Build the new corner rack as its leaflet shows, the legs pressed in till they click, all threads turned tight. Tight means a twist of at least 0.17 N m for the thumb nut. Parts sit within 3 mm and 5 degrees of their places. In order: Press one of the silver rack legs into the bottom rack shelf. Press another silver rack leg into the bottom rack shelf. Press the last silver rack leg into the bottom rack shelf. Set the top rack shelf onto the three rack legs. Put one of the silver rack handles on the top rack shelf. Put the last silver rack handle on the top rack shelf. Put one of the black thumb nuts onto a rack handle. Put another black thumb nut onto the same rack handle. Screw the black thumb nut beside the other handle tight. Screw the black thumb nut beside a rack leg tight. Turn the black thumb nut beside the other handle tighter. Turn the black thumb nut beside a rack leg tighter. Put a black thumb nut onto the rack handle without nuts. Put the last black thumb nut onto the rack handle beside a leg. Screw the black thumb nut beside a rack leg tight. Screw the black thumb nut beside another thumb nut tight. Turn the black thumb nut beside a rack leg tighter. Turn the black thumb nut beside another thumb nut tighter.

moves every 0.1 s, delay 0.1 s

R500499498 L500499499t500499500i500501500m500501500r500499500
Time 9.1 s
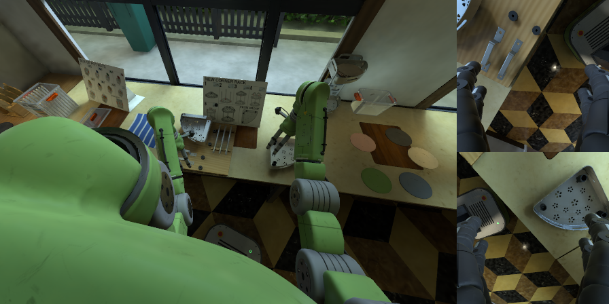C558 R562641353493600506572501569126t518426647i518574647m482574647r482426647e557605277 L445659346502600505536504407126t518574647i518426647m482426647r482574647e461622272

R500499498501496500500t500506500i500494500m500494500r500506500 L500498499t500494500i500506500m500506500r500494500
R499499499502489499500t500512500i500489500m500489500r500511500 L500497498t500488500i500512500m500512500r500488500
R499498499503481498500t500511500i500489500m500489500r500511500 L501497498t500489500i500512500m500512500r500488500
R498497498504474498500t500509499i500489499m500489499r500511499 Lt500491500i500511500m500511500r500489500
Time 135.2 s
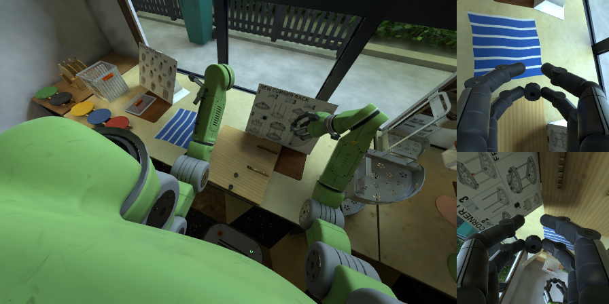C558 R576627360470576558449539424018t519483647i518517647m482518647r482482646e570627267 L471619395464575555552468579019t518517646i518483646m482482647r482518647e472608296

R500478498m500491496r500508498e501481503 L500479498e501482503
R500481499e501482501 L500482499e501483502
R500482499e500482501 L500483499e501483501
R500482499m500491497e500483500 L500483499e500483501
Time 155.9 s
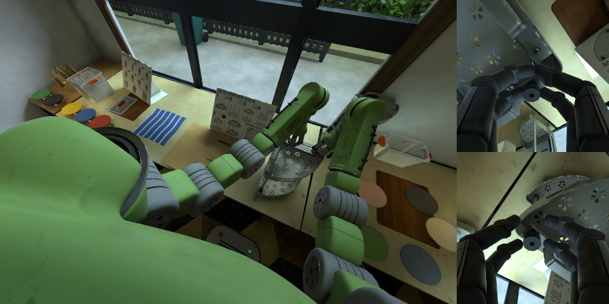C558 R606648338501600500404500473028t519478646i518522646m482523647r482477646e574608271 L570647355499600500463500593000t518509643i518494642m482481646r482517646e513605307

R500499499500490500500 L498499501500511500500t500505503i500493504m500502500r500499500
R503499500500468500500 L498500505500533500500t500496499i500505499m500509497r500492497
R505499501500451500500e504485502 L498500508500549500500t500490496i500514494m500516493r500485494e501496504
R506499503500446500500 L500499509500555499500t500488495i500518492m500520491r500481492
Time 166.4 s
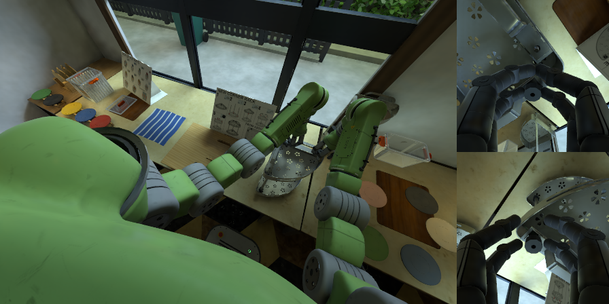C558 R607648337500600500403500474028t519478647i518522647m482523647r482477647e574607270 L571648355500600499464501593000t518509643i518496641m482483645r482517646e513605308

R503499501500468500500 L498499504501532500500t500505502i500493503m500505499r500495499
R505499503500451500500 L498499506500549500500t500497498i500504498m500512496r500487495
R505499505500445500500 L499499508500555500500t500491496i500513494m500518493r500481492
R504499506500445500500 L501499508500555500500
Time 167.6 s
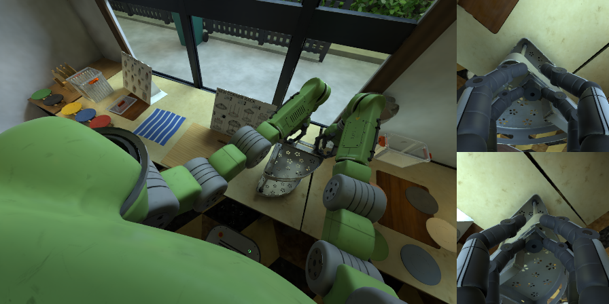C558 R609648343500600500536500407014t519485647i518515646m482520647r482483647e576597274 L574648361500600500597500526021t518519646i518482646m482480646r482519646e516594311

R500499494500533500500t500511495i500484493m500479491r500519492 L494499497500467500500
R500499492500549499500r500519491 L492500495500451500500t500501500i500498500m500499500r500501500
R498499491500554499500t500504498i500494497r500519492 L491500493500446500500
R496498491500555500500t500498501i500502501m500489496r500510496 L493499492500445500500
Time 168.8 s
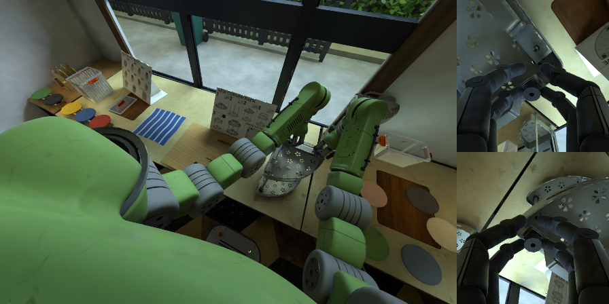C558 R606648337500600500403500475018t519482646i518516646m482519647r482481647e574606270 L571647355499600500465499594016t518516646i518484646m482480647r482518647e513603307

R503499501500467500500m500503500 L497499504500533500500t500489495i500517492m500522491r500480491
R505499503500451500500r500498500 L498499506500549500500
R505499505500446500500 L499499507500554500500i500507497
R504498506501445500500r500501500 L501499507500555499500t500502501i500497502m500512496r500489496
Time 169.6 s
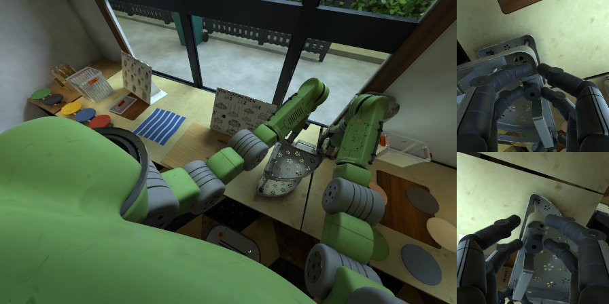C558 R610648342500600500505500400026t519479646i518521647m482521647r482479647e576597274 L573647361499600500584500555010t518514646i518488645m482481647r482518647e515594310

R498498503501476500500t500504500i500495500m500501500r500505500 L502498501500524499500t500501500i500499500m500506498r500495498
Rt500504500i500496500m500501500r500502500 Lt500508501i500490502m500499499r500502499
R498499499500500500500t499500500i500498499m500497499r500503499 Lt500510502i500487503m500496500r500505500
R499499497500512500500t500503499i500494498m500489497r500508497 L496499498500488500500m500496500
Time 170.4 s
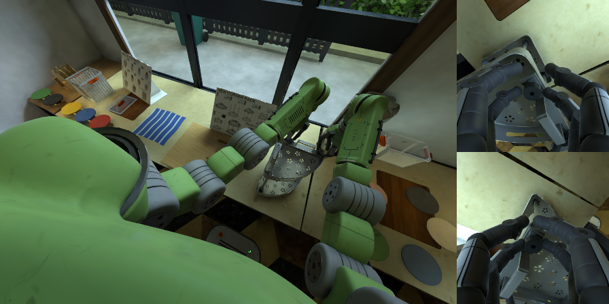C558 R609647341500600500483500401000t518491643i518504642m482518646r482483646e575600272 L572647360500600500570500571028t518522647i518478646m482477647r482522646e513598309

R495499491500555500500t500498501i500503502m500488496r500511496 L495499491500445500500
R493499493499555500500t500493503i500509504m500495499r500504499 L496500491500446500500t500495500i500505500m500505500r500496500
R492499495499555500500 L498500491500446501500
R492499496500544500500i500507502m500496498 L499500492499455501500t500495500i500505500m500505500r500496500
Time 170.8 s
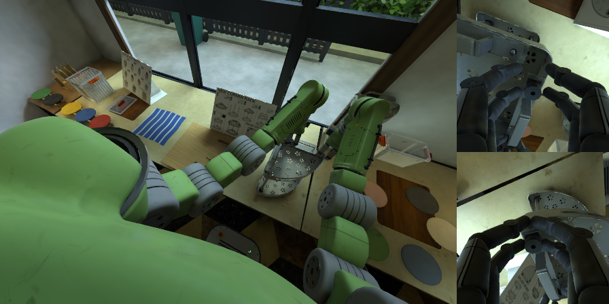C558 R608648338500600500416500446004t518488645i518508644m482518647r482482647e574605271 L571647357500600501496499600025t518520647i518480647m482479647r482521646e513603307

R495499497500523500500t500496500i500507501m500499499r500501499 L500499496500476500500t500499500i500501500m500501500r500499500
R497499499500507501500t500494501i500509502m500503500r500497500 L499499498500493500500t500496498i500506498m500506498r500493498
Rt500493501i500510502m500504501r500496500 L498499499500499500500t500491496i500513495m500513495r500486495
R499499499500500500500i500507501m500504500r500496500 Lt500488495i500518492m500519492r500481492
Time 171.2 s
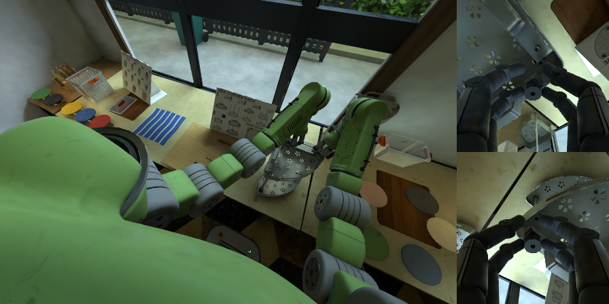C558 R606648337500600500403500474020t518481646i518517646m482520647r482480647e574607270 L571647355499600501465499593015t518516646i518485646m482482646r482519646e513604307

hold
Rr500499500 Lt500496498i500506497m500517493r500483493
R500499499500489500500 L498498500500511500500t500507503i500491505m500501500r500500501
R503499501500468500500 L497498504500532500500t500504503i500494504m500504499r500497500
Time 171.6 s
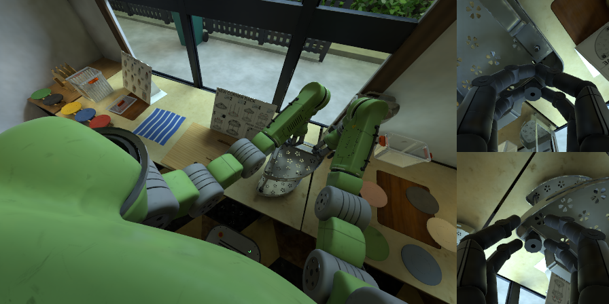C558 R606648337500600500404500473029t518478647i518522647m482523647r482477647e574606270 L571647355499600501466499594000t518508643i518495641m482483646r482518646e513604307

R505499503500451499500 L498499507500549499500r500496499
R505499504500446499500 L499499507500555499500t500496499i500505498m500511496r500489496
R504499506500445500500 L500499507500555500500t500491496i500513494m500518493r500482493
R503498507500445500500 L502499506500555500500t500490495i500515493m500520492r500480492
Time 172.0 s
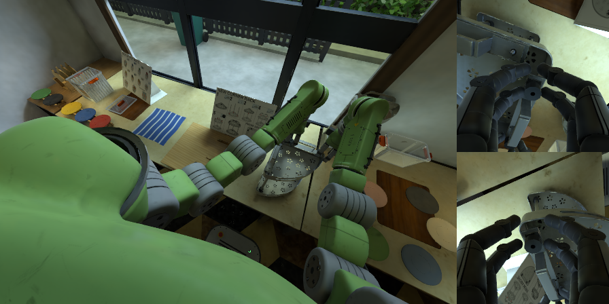C558 R609648339500600499445499417029t518477647i518523647m482523646r482477647e575601272 L571647359500600500536500593002t518510645i518492644m482483646r482518646e513599309

R501499507501445499500t500506500i500495500m500495500r500505500 L504498505500555500500t500494497i500510495m500519492r500481492
R499499507501445500500 L505498504501555499500t500501500i500501500m500511496r500490496
R498499506501455500500t500506500i500495500r500506500 L504498502501545499500t500502501i500498501m500509497r500492497
R498498502501476499500t500504500i500495500m500498500r500506500 L502498501500524499500t500507502i500492503m500504499r500496499
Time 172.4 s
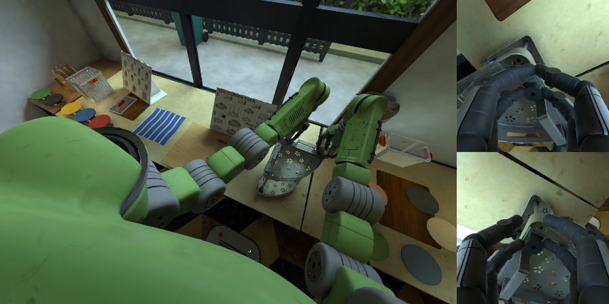C558 R610648343500600500523500403020t518483647i518519647m482520647r482481647e576596274 L573647361500600500593500538000t518509644i518496643m482483646r482518646e515594310

Rt500503499i500496499m500495499r500505499 L500498499500507500500t500511502i500485503m500497500r500502500
Rt500507497i500490496m500488496r500511495 L498499499t500512502i500484503m500495500r500504500
R499500497500511500500t500511495i500485493m500481493r500518492 L496499498500489500500i500488502m500495500r500504500
R499499494500533500500t500511495i500485493m500479491r500520491e501503499 L493500497500467500500e499502501
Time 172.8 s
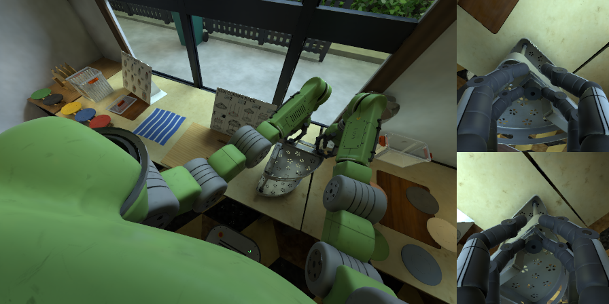C558 R610648343500600500533500406007t518488645i518512645m482519647r482483647e575597274 L574647361500600500596500527023t518520646i518482646m482480646r482521646e515594311

R499499492500549500500t500506497 L492500495500451500500m500499500
R498499491500554500500t500502499i500497499m500483494r500516494 L493499493500446500500
R496499490500555500500t500495502i500506503m500494498r500506498e501505500 L493500492500445500500e498517498
R494498492500555500500t500494503i500508504m500496499r500504499 L495499492500445500500
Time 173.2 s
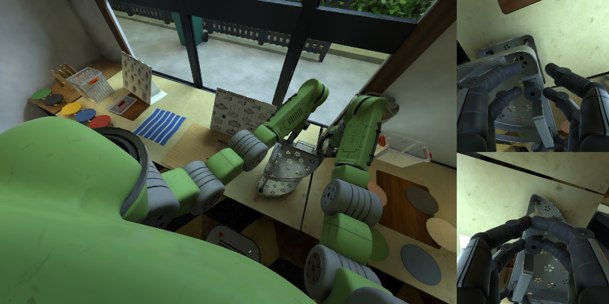C558 R609648340501600500464500407000t518493643i518505642m482518646r482483646e575601271 L571648359500600500555500584028t518522647i518478647m482477646r482522646e513600309

R493499493500555500500t500494502i500508503 L496500491499445500500t500495500i500505500m500505500r500496500
R492499495500555500500t500501499i500499499m500489496r500511496 L498499491499445500500
R492499496500545501500m500490496 L499500492499456500500t500495500i500505500r500496500
R495499497500524501500t500498500i500501500m500495498r500505498 L499499495500477500500t500495500i500505500m500505500r500496500
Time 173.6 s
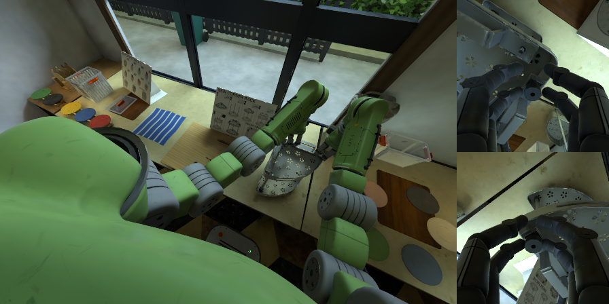C558 R607647338501600500407501462007t518488645i518511644m482518646r482482647e574605270 L571647356500600500477500597021t518518647i518482647m482481647r482520646e513604308

Rt500491502i500510502m500502500r500498499 L499499498500493500500t500498499i500503499m500503499r500497499
R499499499t500488502i500513503m500504500r500495500 Lt500495498i500508497m500509497r500490497
R500499500500488500500m500504500r500495500e502499503 L498499501500511500500t500492496i500514494m500516494r500484494
R503499502500467500500 L497499504500533500500t500490496i500516493m500519492r500480492
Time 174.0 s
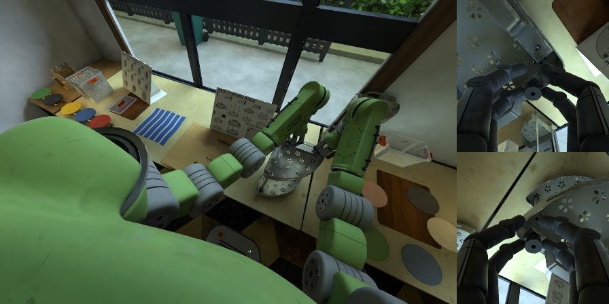C558 R607647337500600500404500472023t518480646i518519646m482521646r482480646e574605270 L571647355500600500467500594010t518514645i518488645m482482646r482519646e513604308

R505499503500451499500 L497499507500549500500
R505499504500446499500 L499499508500554500500t500496498i500506497
R504499505500445500500 L501499507500555500500t500502500i500497501m500510496r500490496
R502498507500445500500 L502498507500555499500t500507502i500490504m500503499r500497499
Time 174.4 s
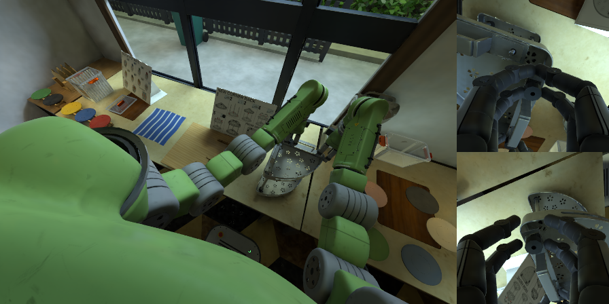C558 R609648339500600500446500416029t518477646i518522646m482523646r482477646e575600272 L571648359499600499536501593000t518508643i518496642m482483646r482518646e514599310

R500499507500445500500t500504500i500495500m500496500r500504500 L503499506500555499500
R498499508501445500500 L505499504501555499500t500500501i500499501m500510497r500491497
R498499506501455500500m500496500r500504500 L504498502501545500500
R498498502501476499500t500504500i500495500m500496500r500504500 L502498501500524500500t500501500i500499500m500505498r500496498
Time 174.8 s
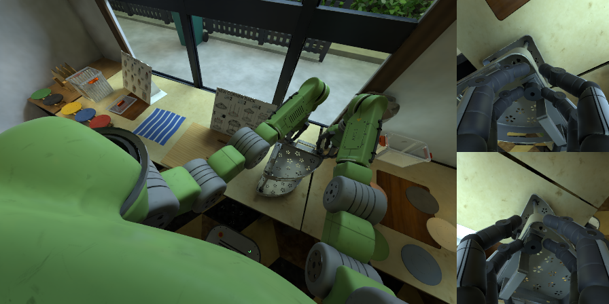C558 R609648343500600500523500403022t518481646i518518647m482520646r482480646e576595274 L573648361499600499593501538008t518513645i518489645m482482646r482518646e515593311

Rm500501500r500505500 Lt500509502i500490502m500498500r500502500
R499499499t500504500r500499500 L498499499t500511502i500487502m500496500r500504500
R499499497500512500500t500501500i500497499m500496499r500504499 L496499498501489499500m500496500r500504501
R499499494500533500500t500504499i500492497m500489497r500509497 L493499497501467500500i500494501m500497500
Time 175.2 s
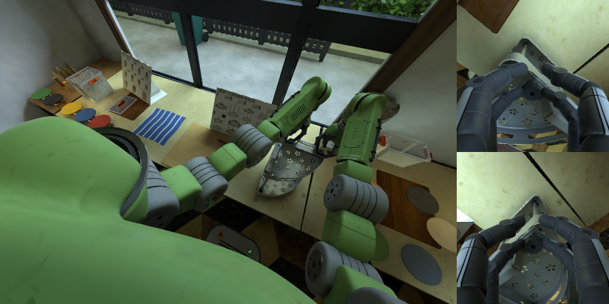C558 R609648343500600500534500406014t518485646i518515647m482521647r482481647e575596273 L574647361499600499596501527023t518520646i518481646m482479646r482521646e515594311

R499500491500549500500t500508497i500486494m500482494r500517494 L492499495500451500500
R498499491500554500500t500510495i500484492m500479492r500520492 L492500493500446500500
R497499491500555500500i500489494 L493500492500445500500
R495499492500555500500t500502498i500496498m500484493r500516493 L495499491500445500500
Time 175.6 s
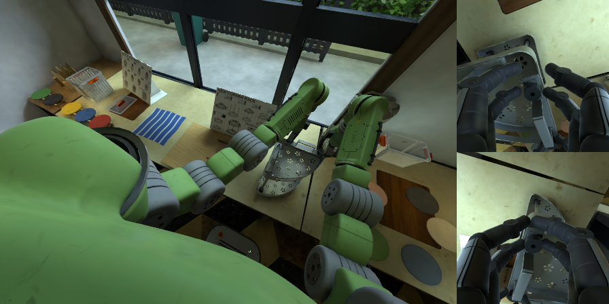C558 R609648340501600500464501407000t518491643i518503641m482518646r482483646e575601271 L571647359500600500555500584029t518522647i518478647m482477647r482522647e513600309

R494499493500555500500t500495502i500507503m500494498r500506498 L497499491499445500500t500495500i500505500m500505500r500494500
R492499494500555500500t500494503i500509504m500496499r500504499 L499499491499446500500
R493500495499545501500t500494502m500496499r500503499 L499500492500456500500t500495500i500505500m500505500
R495499498499524501500t500494501i500509502m500499499r500501499 L499500495500476500500t500499500i500501500m500501500r500498499
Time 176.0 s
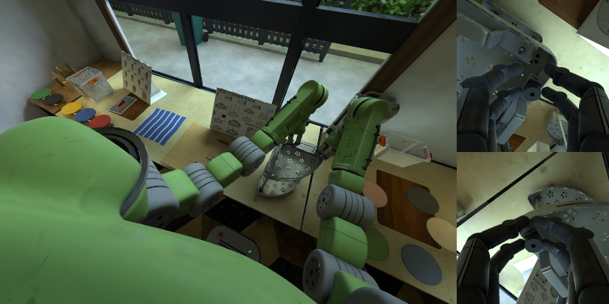C558 R607648338501600500407501462007t518487645i518509644m482518646r482482647e574606270 L571647356500600500478500597021t518518647i518481647m482480647r482519647e513604307

R497499499500507500500t500493501i500510502m500503500r500498500 Lt500496499i500506498m500507498r500492497
Rt500493501i500510502m500504500r500496500 L498499499499499500500t500492497i500513495m500514495r500485494
R499499499m500504501 L498499499t500488495i500518492m500520492r500480492
Li500513494m500518492
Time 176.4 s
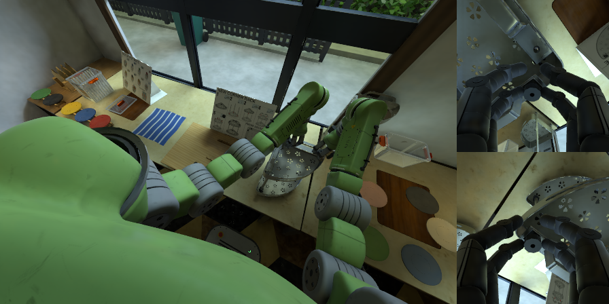C558 R606648337500600500403500474025t518479646i518520646m482521646r482479647e574606270 L571647355500600499465501594006t518512645i518490644m482482646r482517646e513605308

R499499499500500500500i500502500m500501500 Lt500506502i500491504m500502500r500499500
R500499499500490500500 L498498501501510500500t500506503i500491505r500498500
R503499501500468500500 L498499504501532500500t500503502i500495503m500505498r500495498
R505499503500451500500 L498499507500549500500t500495499i500507498m500512496r500488496
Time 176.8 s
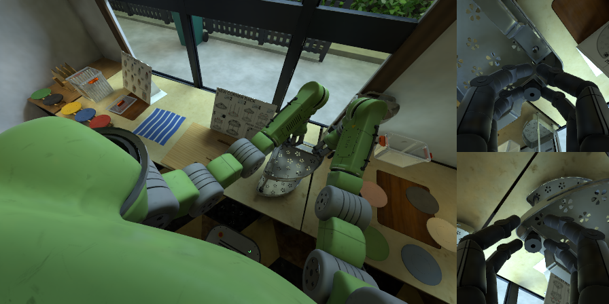C558 R607648338500600500407500463029t518477647i518522647m482522646r482477647e574605271 L571647356500600500477500597010t518514645i518488645m482481647r482518647e513603308

R505499504500445500500 L500499508500555500500t500490496i500515494m500519493r500481493
R504499506500445500500 L502499508500555500500t500490495i500515493m500521491r500479491
R503499507500445500500 L503499506500555500500t500494497i500510495m500520492r500481492
R501499507501445500500t500505500i500495500m500495500r500505500 L504498505500555499500t500506503i500490504m500505500r500497500
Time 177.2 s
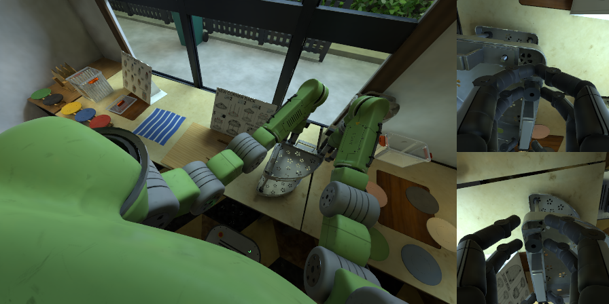C558 R609648340500600499464499407029t518477647i518522647m482522646r482477647e576599273 L572648360499600499555501584000t518508643i518496642m482482646r482516646e514597310

R499499507501445500500 L506498504500555499500
R498499505501455499500t500505500i500495500r500505500 L505499502501545499500t500512503i500484504m500499500r500503500
R498499502500476499500t500505500i500495500m500501500r500505500 L502499500501524499500t500511501i500487501m500497499r500506499
R498499500500493500500t500502500i500497499m500496499r500504499 Lm500497499r500506499
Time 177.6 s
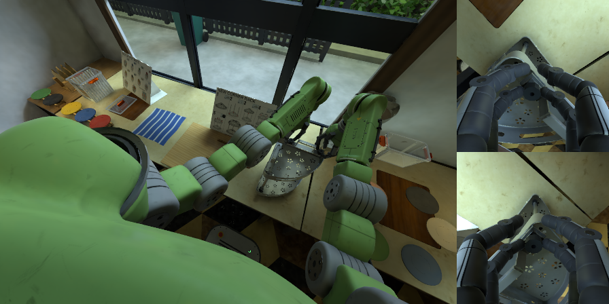C558 R610648343500600500533500406019t518482646i518518647m482520647r482481647e576596274 L574647361499600500596501528016t518517647i518484646m482480647r482518647e516593311

Rt500505498i500491497m500490497r500510496 Li500495500m500497499
R499499497500511500500t500508496i500486494m500482494r500517493 L496500498500489500500r500501500
R499499493500533500500t500510495i500484492m500479491r500520491 L493499496500467500500m500499500
R499499491500549500500i500489494 L491499495500451500500
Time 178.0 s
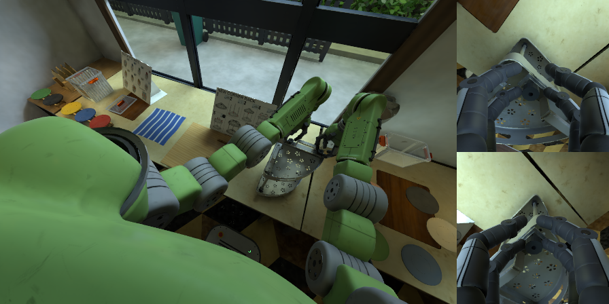C558 R610648343500600500523500403001t518490644i518507643m482518646r482483646e576597273 L574648361500600500592500538029t518522647i518478646m482477646r482523646e515595310

R497499490500554500500i500494497m500481492 L491499493500446500500
R496498491500555500500t500498501i500503502m500489496r500511496 L493499491500445500500m500501500
R494499492500555500500t500493503i500510504m500496499r500503499 L495500491500445500500
R493499493499555500500 L497500491500445500500t500495500i500504500m500505500r500496500
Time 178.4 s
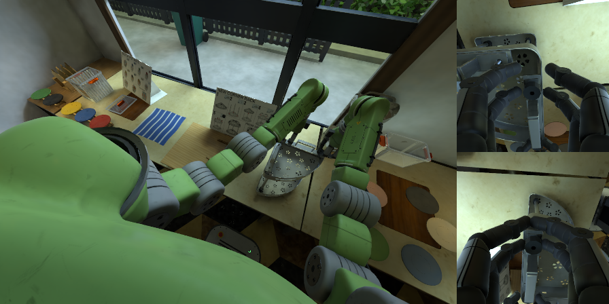C558 R609648339500600500445500416000t518490643i518505642m482518646r482483646e575603271 L571647359500600500536500593029t518522647i518478646m482477647r482523646e513602309

R492499495499555500500t500499500i500501500m500490496r500510496 L499499491500445500500
R493499496500545500500m500490497r500510497e498504499 L499500492500456500500t500495500i500505500m500505500r500496500
R495499498500524500500t500499500i500501500m500495498r500505498e499500499 L499500495500476500500t500495500i500505500m500505500r500499500
R498499499t500492502i500510503m500502500r500498500e501498502 Li500504500m500505500r500501500
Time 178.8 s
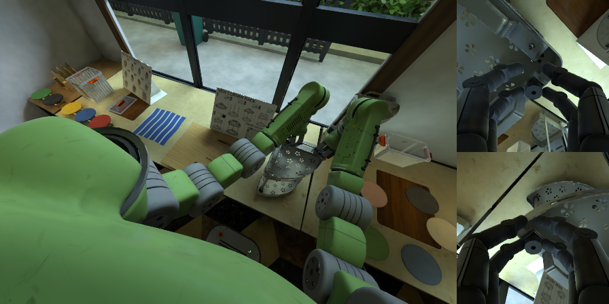C558 R607648337500600500404500472005t518488644i518509643m482518646r482482646e574606270 L571648355500600501467499594020t518517647i518482646m482482647r482520647e513605307

Rt500490502i500514503m500504500r500495500e502499502 L498499499t500499499i500502499m500503499r500496499
R501499500500488500500m500505500 L497499501500512500500t500496498i500507497m500508497r500489497
R503499501500467500500i500506501r500496501 L497499505500533500500t500491496i500513494m500515493r500482494
R504499503500451500500m500502500 L498499507500549500500t500489495i500516493m500519491r500479492
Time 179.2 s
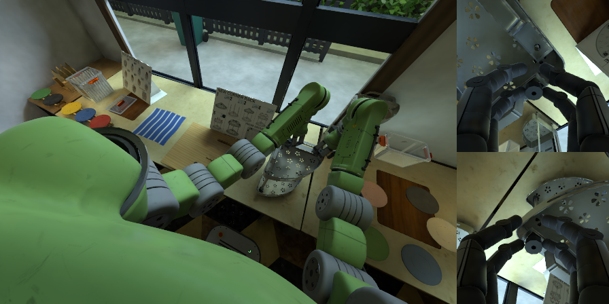C558 R607648338500600500408500461027t518478646i518521646m482522646r482478646e574604270 L571647356500600501477499597010t518513645i518487645m482483647r482519646e513604308

R505499505500446500500r500499500 L499499508500555500500m500519492
R504499506500446500500m500499500 L500499507500555500500t500496498i500506497r500481492
R502498506501445500500r500501500 L502498507501555500500t500502501i500498501m500511496r500490496
R500499507501445500500t500504500i500495500m500496500r500505500 L504498506501555500500t500507503i500491504m500503499r500497499
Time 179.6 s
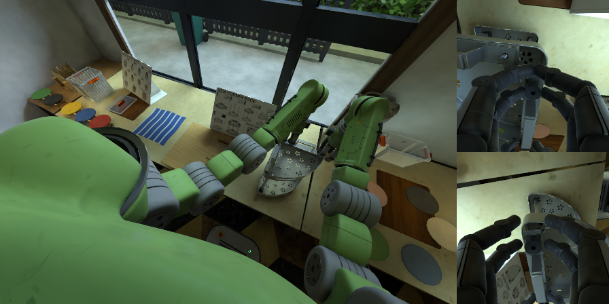C558 R610648340499600499464499407029t518478646i518523647m482523646r482477646e576599273 L572648359500600500555500583000t518507643i518495641m482484646r482518646e514599310

R498499507500445499500 L505499504500555499500
R498498506501456499500t500504500i500495500m500496500r500505500 L504499502500544499500i500493503r500497499
R498499503501476500500t500504500i500495500m500496500r500501500 L501498501501523499500t500505501i500494502m500501500r500499500
Rt500504500i500496500m500496500 L499499500501507500500t500507501i500492501m500497500r500503500
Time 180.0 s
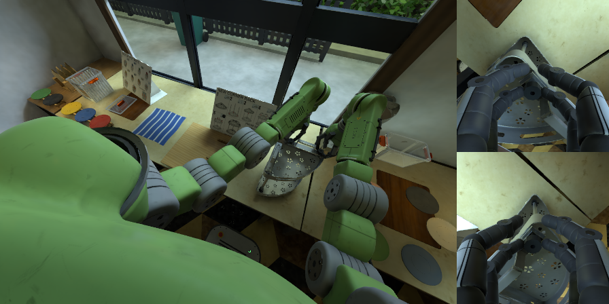C558 R610648343500600500533500406020t518482646i518518647m482519646r482480647e576595274 L574647361500600500596500528011t518514646i518487645m482482647r482518646e515594311

R499499498500500500500t500501500i500498499m500499500r500503499 Lt500508501i500491501m500496500r500504500
R499499497500512500500t500503498i500494497m500493497r500510497 L497499498500489500500m500496500
R500499494500533500500t500507497i500487495m500486495r500517494 L494499497500467499500
R499499491500549500500t500511495i500483493m500481492r500521491 L492500495500451500500i500499500m500499500
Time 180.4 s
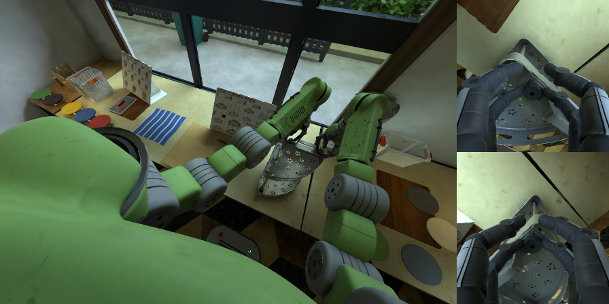C558 R610648343500600500523500403011t518485645i518513645m482518646r482481647e576596273 L574647361500600500593500538028t518522647i518478646m482478647r482522646e515596310

R498499490500554499500i500487494 L492499493500445500500
R496499491500555500500i500493497 L494499491500445500500
R494499492500555500500t500498501i500502501m500489496r500511496 L495499491499445500500
R493499493499555500500t500493503i500509504m500497499r500504499 L497499491499445500500t500495500i500505500m500505500r500496500
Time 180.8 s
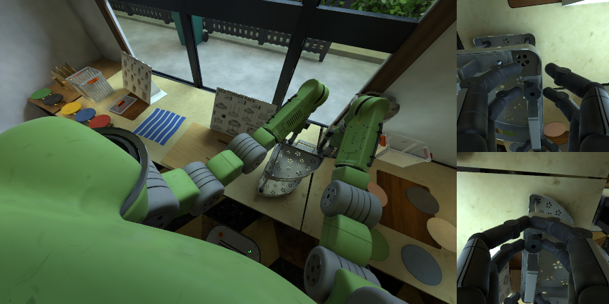C558 R609648339500600500445500416000t518491643i518503642m482518646r482483646e575603271 L571647358500600501536499593029t518522647i518478646m482477647r482522646e513602308

R492499495499555500500 L498499491500446500500
R493499496500545500500i500508503r500504499 L499500492500456500500t500495500m500505500r500496500
R495499497500524500500t500496501i500507502m500499500r500501500 L499500496500476500500t500499500i500501500m500501500r500498500
Rt500494501i500509501m500502500r500497500 Lt500497498i500505498m500506498r500495498
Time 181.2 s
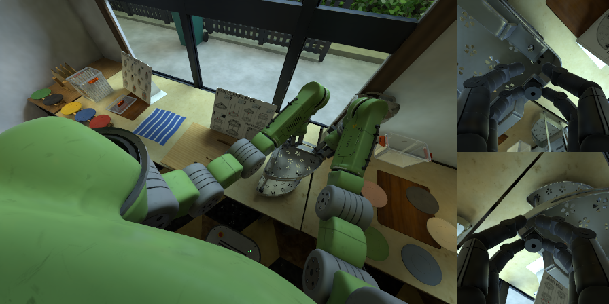C558 R607648337500600500404500472011t518485646i518512645m482519646r482482646e574606270 L571648355500600501467499594019t518517647i518482646m482482647r482520647e513605307

Rt500493501i500509501m500504501r500496500 L498499499500499500500t500492497i500511496m500512495r500488496
Rr500496500 Lt500488495i500518493m500519492r500482493
Ri500504500m500503500r500498500 Lt500490496i500515494m500519492r500481493
Ri500502500 Li500508496r500483493
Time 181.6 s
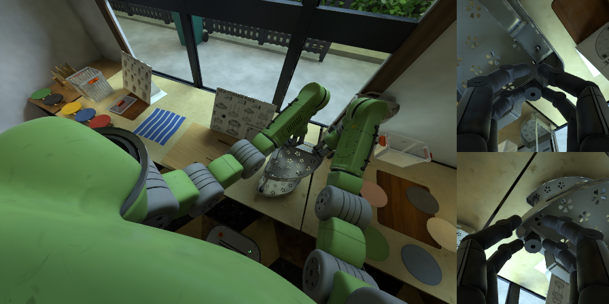C558 R606648337500600500403500474027t518478647i518521647m482521647r482478647e574606270 L571648355500600501464499593000t518508643i518494642m482483646r482518646e513605307

R500499500500490500500m500502500 L498498501500511500500t500507503i500492504m500501500r500499500
R503499501500468500500m500501500e502498503 L497499504500532500500t500505503i500495504m500504499r500496499e500489504
R505499503500451500500 L498499506500549500500t500504502
R506499505500445500500 L499499507500555500500t500496499i500505498m500511496r500489496
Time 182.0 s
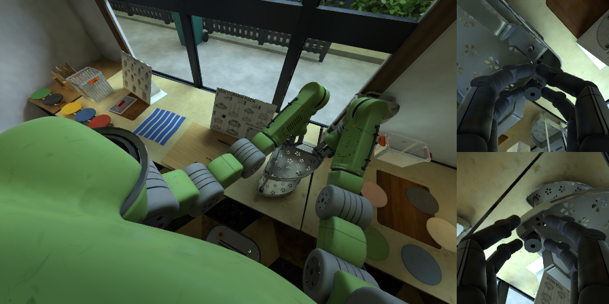C558 R608649338500600499416500445029t518477647i518522646m482523646r482477647e575606271 L571649357500600500495500600006t518513645i518490645m482482647r482519646e513603308

R504500506500445500500 L501499507500555500500t500490496i500513494m500518493r500482493
R502499507501445500500 L502499507500555500500t500490496i500514493m500520492r500480492
R500499507501445500500t500506500i500495500m500495500r500505500 L504498505500555499500
R499498507501445500500 L505498504500555499500t500499500i500501500m500512496r500489497
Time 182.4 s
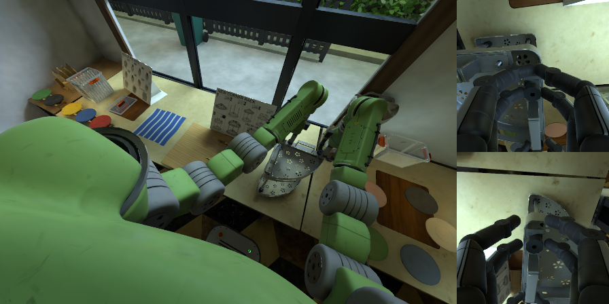C558 R610649341500600499484499401029t518477647i518522646m482523646r482478647e576601273 L572649360500600500571500571000t518508644i518496642m482483646r482517646e514598310

R498498506501455500500t500506500r500505500 L504498503501546499500t500501500i500499500m500510496r500491497
R498499502500476500500t500504500i500495500m500501500r500505500 L502498500501525499500t500507501i500492502m500504498r500496498
Rt500502499i500498499m500496499r500504499 Lt500512502i500485503m500498500r500502500
Rt500505497i500492497m500490496r500510496 L498499499500500500500t500512502i500484503m500496500r500505500
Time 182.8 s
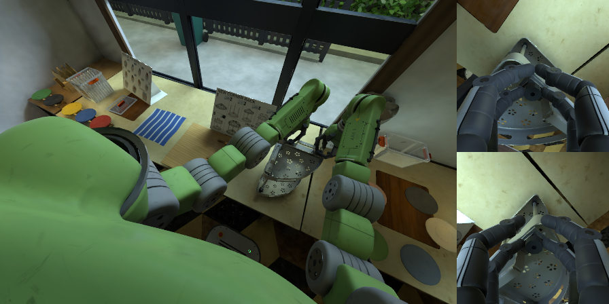C558 R610649343500600499535500406016t518485647i518517647m482521647r482482647e576598274 L574649361500600500597500525004t518512644i518492644m482482646r482518646e515595310

R498500497500511500500t500509496i500487494m500482494r500516493 L496499499500488500500t500508502m500496501r500505501
R499499494500533500500t500511495i500484493m500479492r500521491 L493499497500467500500t500504501m500496500
R499498491500549499500r500519492 L492500494500451500500i500497501m500498500
R497499490500554499500i500494497 L492499493500446500500
